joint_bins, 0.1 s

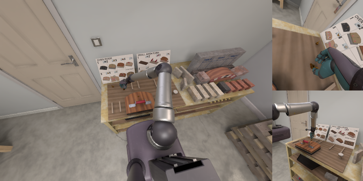R joints 19 80 41 76 -35 12 -34, 639 158 836, 0 0 -100, 63 78 0, 24, tips 15 27 124, 21 66 125, 4 67 125, -13 67 122, -28 69 109. Torso joints 808. Base. Camera 13 140 1681, 55 -11 -83, -20 -98 0

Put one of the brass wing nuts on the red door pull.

127 132 127 126 127 126 127 65 128 128 128 128 128 128 128 128 128 128 128 128 128 128 128 128 128 128 128
